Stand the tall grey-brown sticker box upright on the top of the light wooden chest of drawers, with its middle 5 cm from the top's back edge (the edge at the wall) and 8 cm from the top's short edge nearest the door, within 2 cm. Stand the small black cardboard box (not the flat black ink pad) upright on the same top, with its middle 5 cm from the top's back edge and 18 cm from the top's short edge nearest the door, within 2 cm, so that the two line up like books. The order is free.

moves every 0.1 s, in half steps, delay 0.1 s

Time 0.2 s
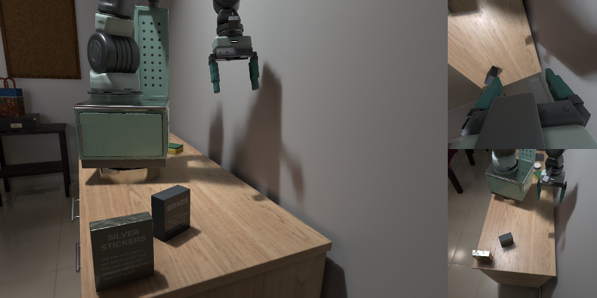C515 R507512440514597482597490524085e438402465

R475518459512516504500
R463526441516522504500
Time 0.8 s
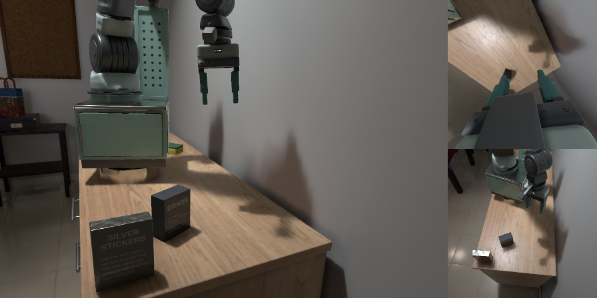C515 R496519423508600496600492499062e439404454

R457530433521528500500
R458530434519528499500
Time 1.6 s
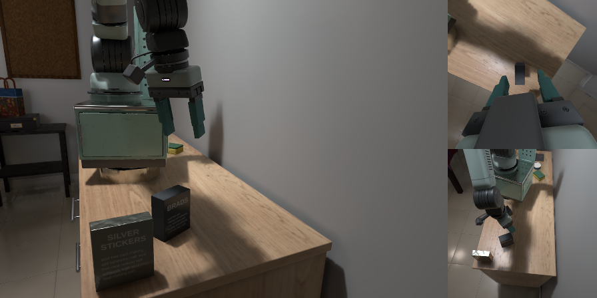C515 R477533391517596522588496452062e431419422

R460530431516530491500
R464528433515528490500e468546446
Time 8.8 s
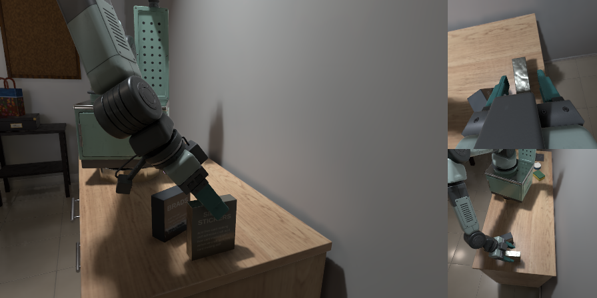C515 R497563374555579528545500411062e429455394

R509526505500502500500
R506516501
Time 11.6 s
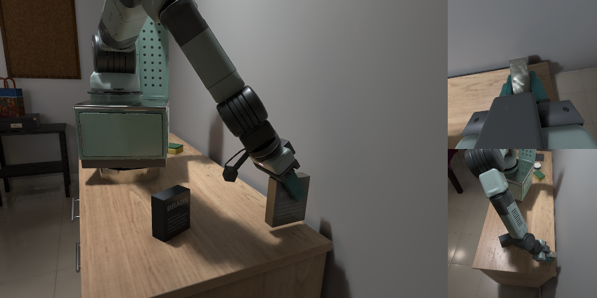C515 R540564398555579527544500410033e458457404

hold
hold
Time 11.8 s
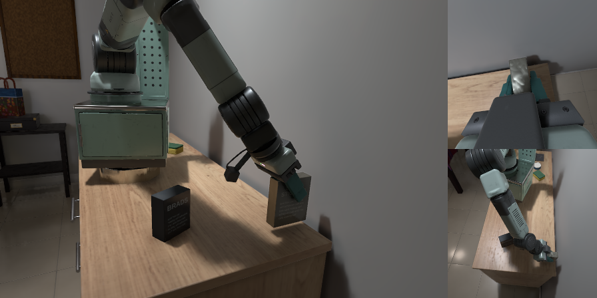C515 R541564398555579527544500410033e458457404

hold
R505508503
R509516505
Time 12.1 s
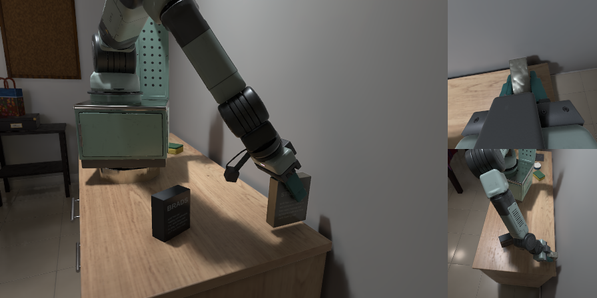C515 R541564398555579527544500410033e458457403

R509520505
R508518502
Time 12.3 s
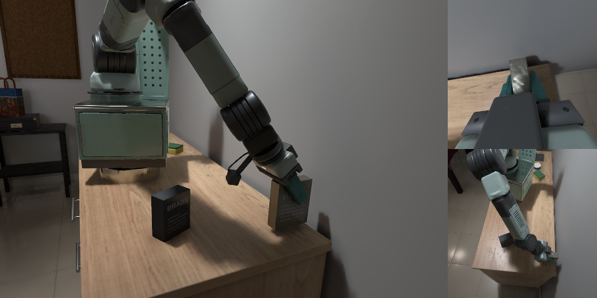C515 R542566398555579527544500410033e459459403

R505514503
R502508501
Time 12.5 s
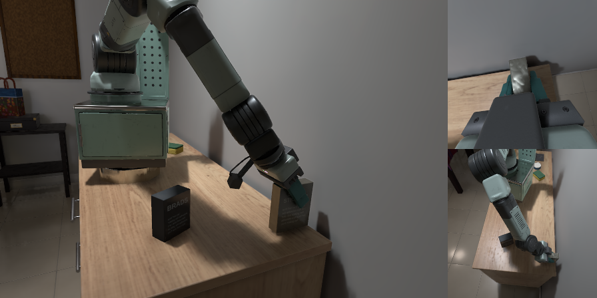C515 R543568399555579527544500410033e460461403

hold
hold
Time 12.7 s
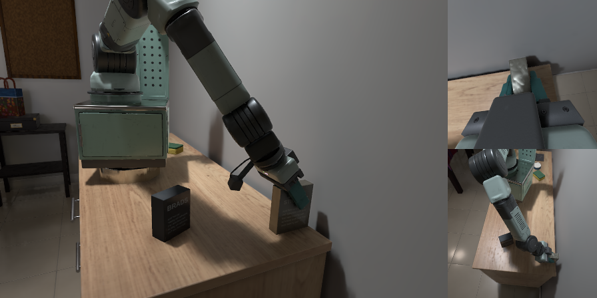C515 R543569399555579527544500410033e460461403

R498502499500502500539
hold
hold
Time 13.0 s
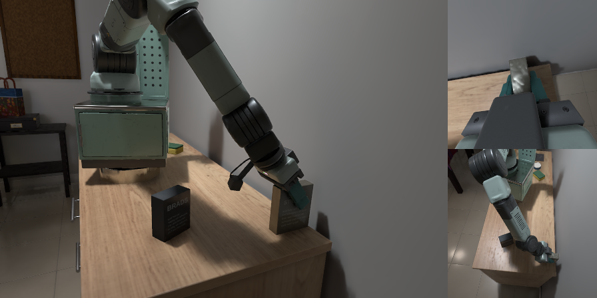C515 R543569399556579527544500410033e460461403

R501500498
hold
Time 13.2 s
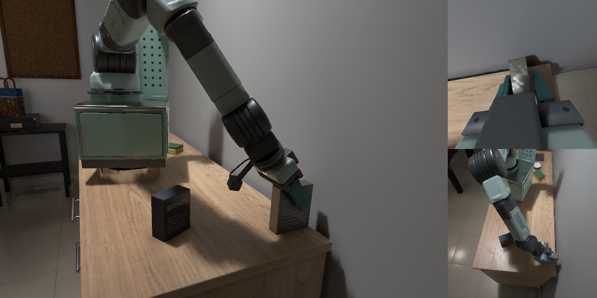C515 R542569399556579526543500410059e460461403

hold
hold
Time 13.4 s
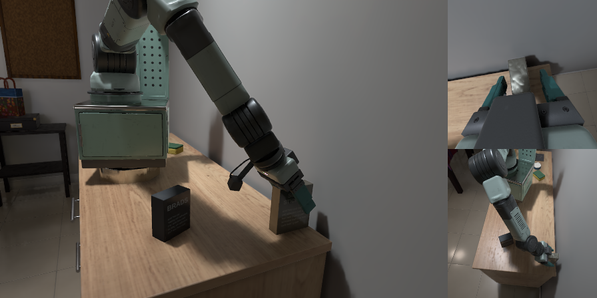C515 R543569399556579526543500410072e460461403

hold
R490482497500496500500
R476462494499490502500
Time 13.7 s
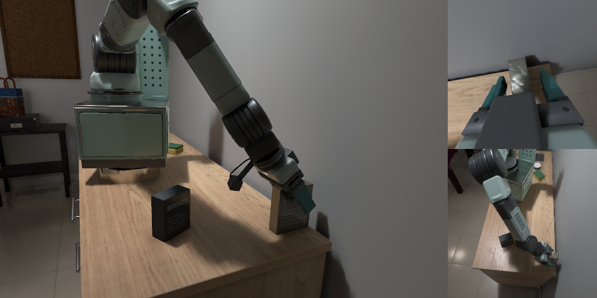C515 R542567398555579527544500410072e459460403

R452448488499486502500
R431446485499484502500e462444507
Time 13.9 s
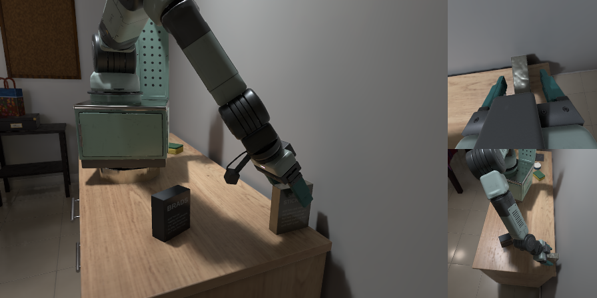C515 R537562397553579529549500413072e456455403

R414454483498482504500e454448505
R402466483500480504500e446458498
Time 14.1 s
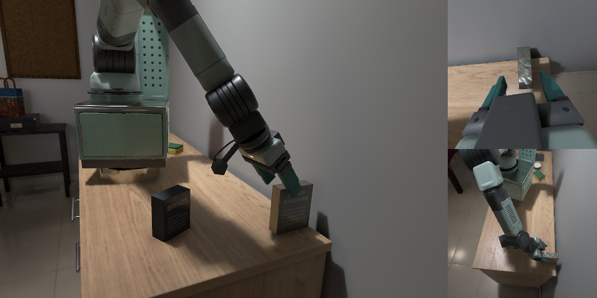C515 R528556395550580532554499416072e451449404

R399480484500480504500e447472494
R395488484498480504500e446474495
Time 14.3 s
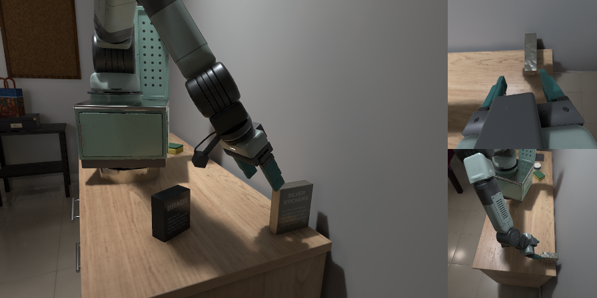C515 R517554393547581535560500420072e445445403

R397492485498480504500e448480495
R395496484498482504500e448484495
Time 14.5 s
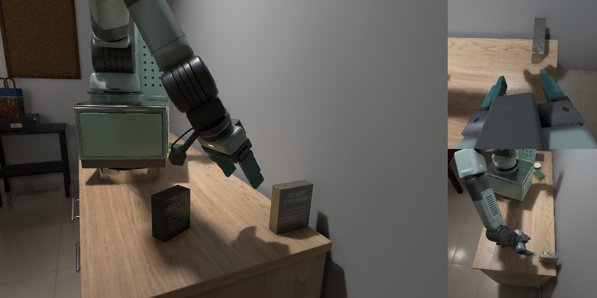C515 R505553391543582538566500425072e439443403

R395498484499482502500e450486496
R395500484499480502500
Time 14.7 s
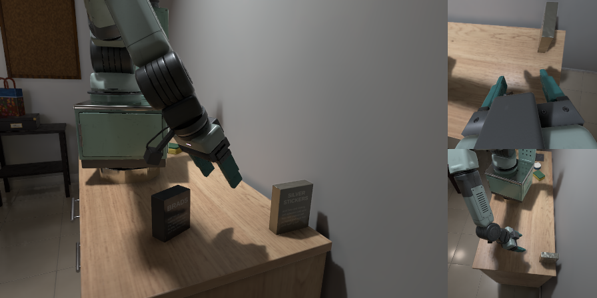C515 R497553390541582539570500428072e436442402

R397506488498480504500
R404510489496482503500
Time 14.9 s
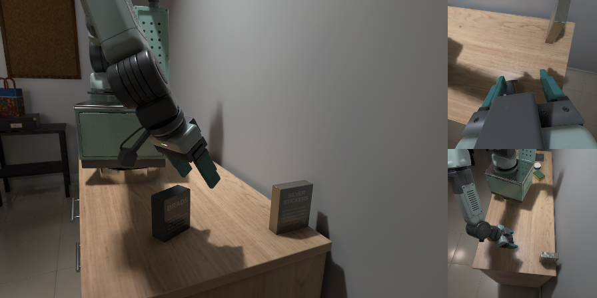C515 R483553388536583542576500435072e428441402

R430516494499486502500
R462520500499492502500
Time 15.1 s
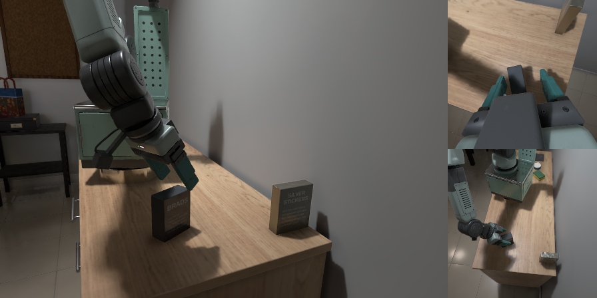C515 R474555387534583544579500439072e424441401

R486514501499496502500
hold
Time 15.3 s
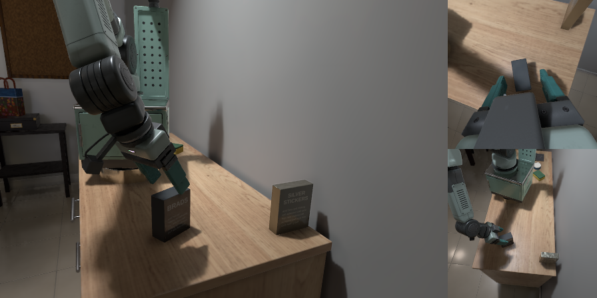C515 R472556387533584544580500440072e424442400

hold
R500500500
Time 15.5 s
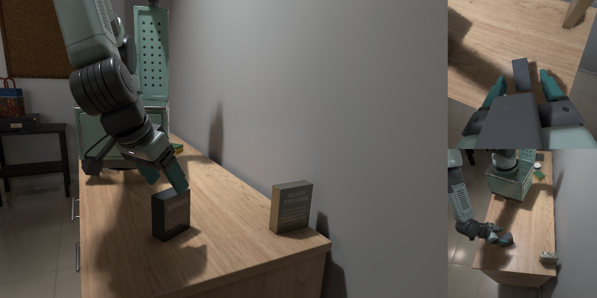C515 R472556387532584544581500441072e424442400

R500502500
R503514504
R506528510
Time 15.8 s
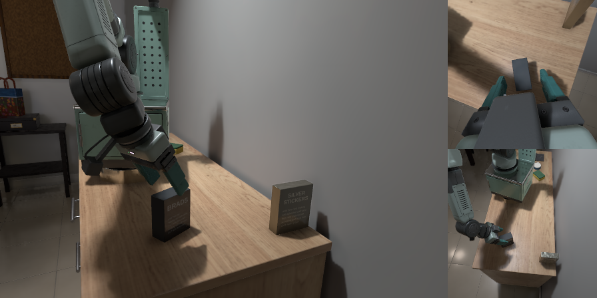C515 R472557387532584544581500441072e424442400

R510546515
R510556515
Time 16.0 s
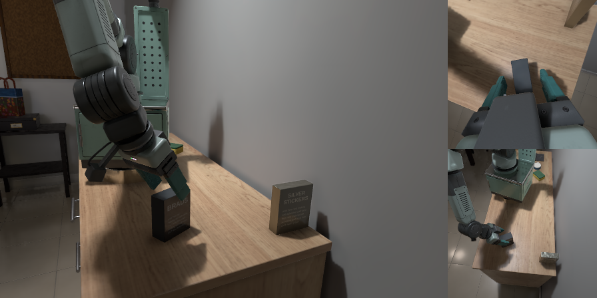C515 R474562389532584544581500441072e425446398

R510552515
R509540512
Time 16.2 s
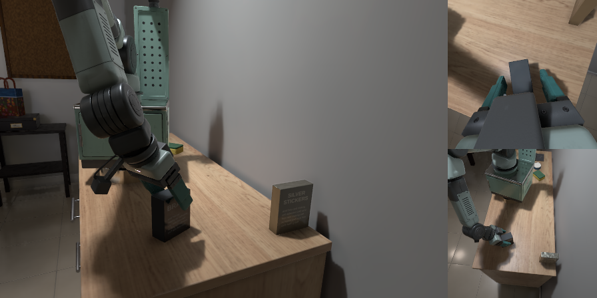C515 R474567390532584544581500441072e425448397

R507526508
R504518505
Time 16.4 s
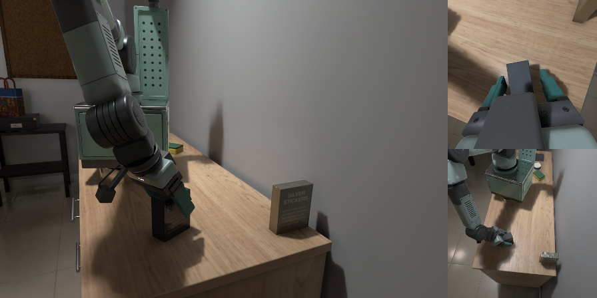C515 R475571392532584544581500441072e426451395

hold
hold
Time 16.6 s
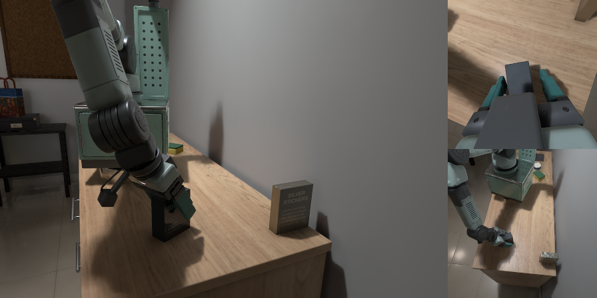C515 R476573392532584544581500441072e426453395

hold
R500500500500500500470
hold
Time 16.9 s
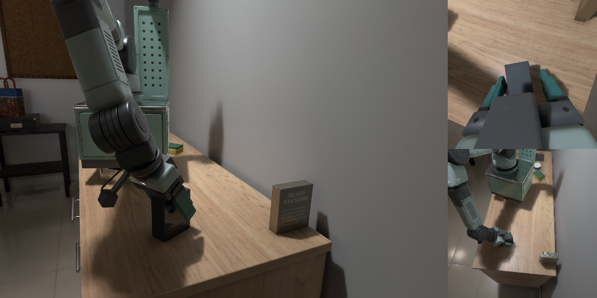C515 R476572392532584544581500441072e426453395

hold
hold
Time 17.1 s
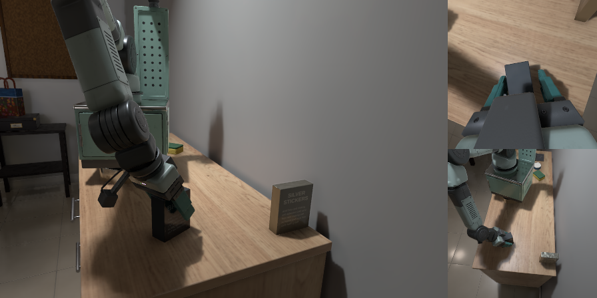C515 R476572392532584544581500441059e426453395

hold
hold
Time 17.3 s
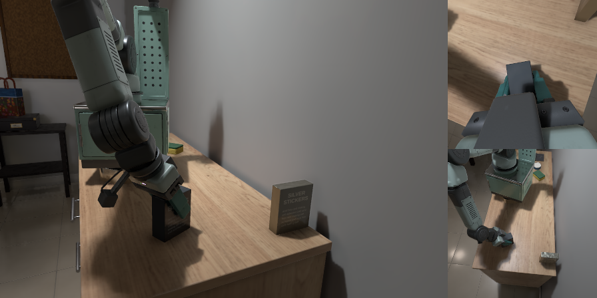C515 R476572392532584544581500441043e426453395

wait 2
R504484502500504500500e505484507
R514468508500508500500
R541464520500514500500
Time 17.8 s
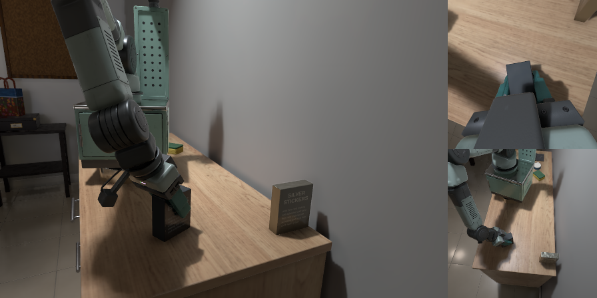C515 R476570392533584543579500439043e427450396

R568468534500518500500
R585476544500522500500
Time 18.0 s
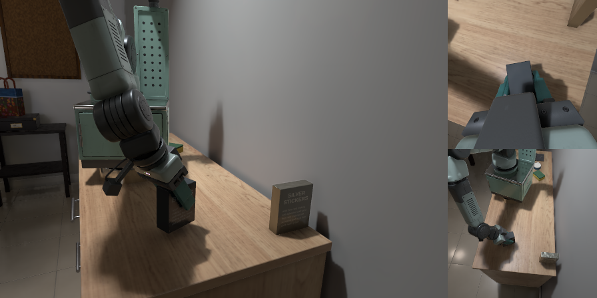C515 R482567395536584541576500435043e430447398

R590488549500522500500
R590496549500522500500
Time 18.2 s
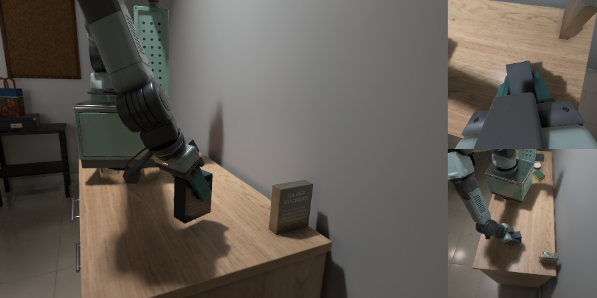C515 R489565399538584539571500430043e432445399

R592500548500522500500
R592502548500522500500e554504513
